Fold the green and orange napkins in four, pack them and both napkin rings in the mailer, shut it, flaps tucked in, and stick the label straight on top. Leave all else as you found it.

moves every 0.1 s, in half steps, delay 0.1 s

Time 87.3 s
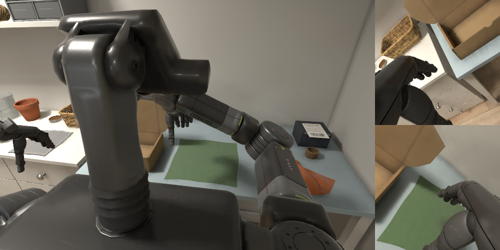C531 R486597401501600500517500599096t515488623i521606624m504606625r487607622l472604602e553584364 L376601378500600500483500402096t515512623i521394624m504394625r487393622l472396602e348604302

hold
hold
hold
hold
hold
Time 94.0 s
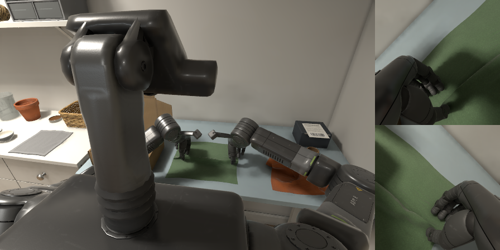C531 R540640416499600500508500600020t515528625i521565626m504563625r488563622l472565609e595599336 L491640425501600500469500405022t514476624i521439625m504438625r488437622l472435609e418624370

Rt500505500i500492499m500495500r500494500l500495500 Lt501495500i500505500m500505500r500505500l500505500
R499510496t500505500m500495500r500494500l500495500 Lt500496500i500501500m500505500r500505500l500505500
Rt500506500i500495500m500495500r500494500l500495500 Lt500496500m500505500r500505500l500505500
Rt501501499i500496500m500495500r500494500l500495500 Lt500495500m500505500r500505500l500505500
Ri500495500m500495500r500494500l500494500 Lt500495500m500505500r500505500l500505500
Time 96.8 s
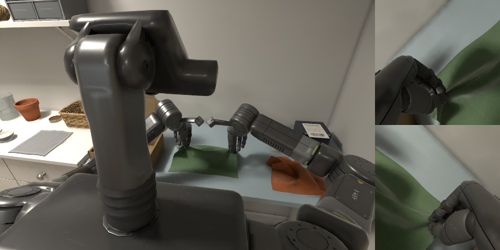C531 R539623416500600501508499600000t514537624i520549625m504547625r488547622l473549609e595592339 L492623425500600500469500405000t517458625i522444625m504451627r488453622l473451609e422614376

R500422494 L495420495
R503424495 L493422496
R502432493e500462506 L492434494
R501462489 L493464490
R500498485 L494498485
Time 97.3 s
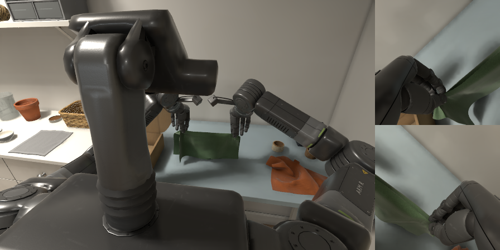C531 R539606414500600500508500600000t514537624i520549625m504547625r488547622l473549609e594584341 L491606424500600500469500405000t517458625i522444625m504451627r488453622l473451609e425606380

R495534476 L494534479
R493556469 L492558471
R491566461 L489566461
R491562455 L488562456502500499500
R490562449t502514495 L488560449
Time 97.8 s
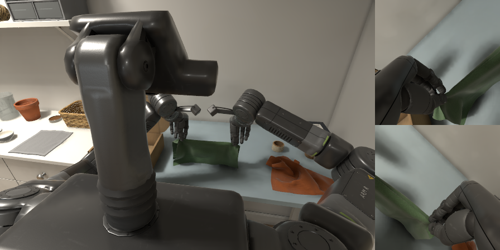C531 R538617407500600500508500600000t514537624i520549625m504547625r488547622l473549609e598590336 L489617417500600500469500405000t517458625i522444625m504451627r488453622l473451609e420617375

R489558447 L487560447
R489558445 L489558445e471540471
R488554443 L488554443e470536469
R488550443 L486550444e474534468
R487544447 L487546446e477532469
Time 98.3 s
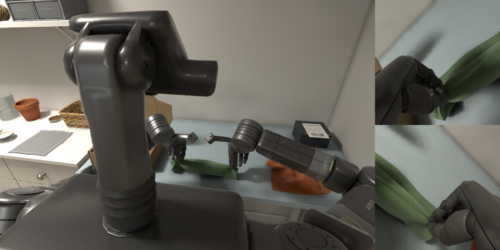C531 R536631394500600500508500600000t514537624i520548625m504547625r488547622l473549609e601597329 L487631404501600501469501405000t517458625i522444625m504451627r488453622l473451609e414625369

R491534459 L491534459
R494520473 L492520473
R496508485 L496508487
hold
R499498498
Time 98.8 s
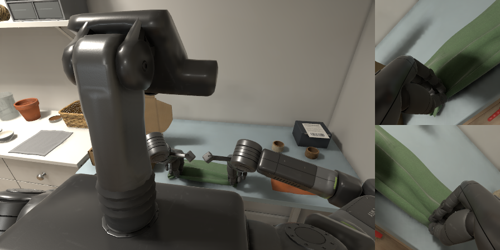C531 R534639385500600500508500600000t514537624i520548625m504547625r488547622l473549609e603601325 L485639395501600500469501405000t517458625i522444625m504451627r488453622l473451609e410631363

hold
Rt502514496r500501500 Lt500486494
Rt502506498i501500500m500505500r499508501l498507501 Lt499495497i499501499m499498499r499492501l498493501
Rt501490500i502517502m500517501r499519501l497519502 L498498499t498513500i499487500m499482500r499479502l497481502
Rt501480501i501528501m500526501r499528500l499528500 Lt498525500i499479500m500470501r499472500l499471500
Rt501478501i500527500r500521500l501523499 Lt498528501i500479500m501476500r500479500l501479500
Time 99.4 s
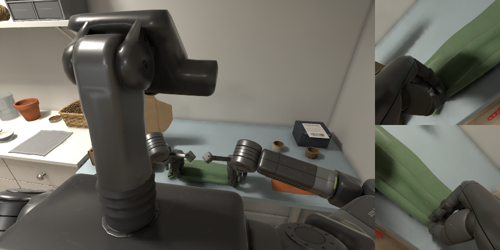C531 R534639385500600500508500600000t514536624i521551626m504552625r487554623l471556611e603601325 L485639395500600500469500405000t517458623i521442625m504447626r487445623l471444610e410631363

Rt500486500m500516499r501510499 Lt500518500i500488500m501486499r501491498
Ri500507499m500509499r501507499l502506499 Lr501494499l502494499
Lt500502500l501496499
Rm500502500
Rl500501500
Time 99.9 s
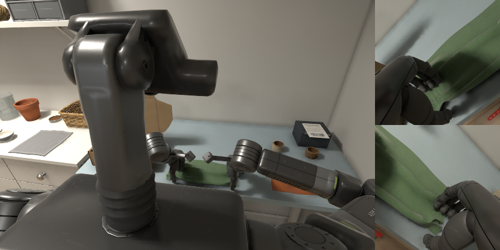C531 R534639385500600500508500600047t515516624i521578625m504578625r487578622l473580609e603601325 L485639395500600500469500405048t515485624i521422625m504422626r487422622l473420610e410631363

hold
R498496499
L499496498
hold
R499496498 L499494498
R499494498 L498490499
R499490498 L498482499
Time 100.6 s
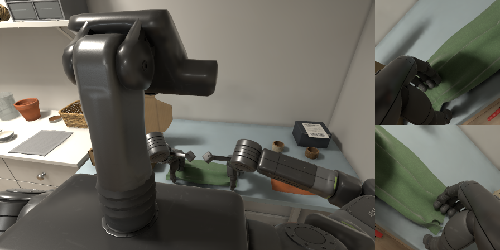C531 R534638385500600500508500600048t515515624i521579625m504578625r487579622l473581609e603600325 L485638395500600500469500405048t515485625i521422625m504422626r487421622l472419609e410631363

R499482498 L499466498500502500500
R499474498 L502452499500504500500
R498470499 L506454500500516500500
R498468501 L513462501500528500500e492464525
R500468500500498500500e502480506 L519476503500542500500e477460523
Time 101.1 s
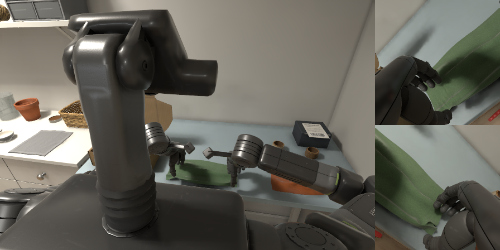C531 R534634385500600500508500600048t515515624i521579625m504578625r487579622l473581609e603598326 L486630395500600500464500407048t515485625i521422625m504422626r487421622l472419609e412627367

R503466503e505478503 L526488503500554500500e477470515
R510468507502498499500 L530494502500562500500
R520470513506496500500 L530494502500562500500
R530470519508494500500 L530492504499562498500
R535470521508492500500 L530492504499562498500
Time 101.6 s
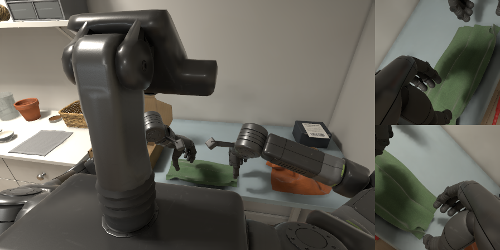C531 R536626387500600502506498600048t515515624i521579625m504578625r487579622l473581609e605594326 L493627396499600500424499435048t515485625i521422625m504422626r487421622l472419609e409620371

R538470525510492499500 L530494504499562498500
R536472525510494499500 L530494502500560500500
R536470525510492499500 L530494502500562500500
R536470525510492499500 L530492502502562499500
R536472523511494501500 L528494503501558498500
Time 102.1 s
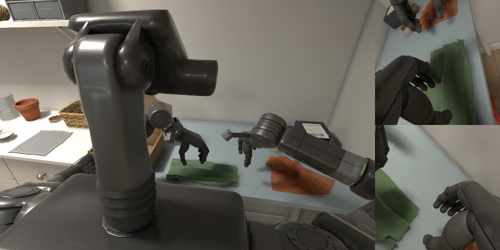C531 R547618395500599511498489599048t515515624i521579625m504578625r487579622l473581609e610590317 L502625397499600499400499491048t515485625i521422625m504422626r487421622l472419609e416614376

R531474520509494502500 L526494503499554498500
R523480514506494500500 L519496503500544500500
R513484511 L513496501500528500500
R505492505502498499500 L504496499502514499500
R500496500502500499500
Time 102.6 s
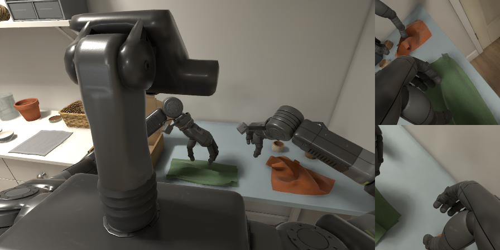C531 R554613400499599516493484598048t515515624i521579625m504578625r487579622l473581609e612589314 L508624398500600499404500529048t515485625i521422625m504422626r487421622l472419609e424611378

L498498499500500500500
hold
hold
L499512496500498500500
L499530496502496499500
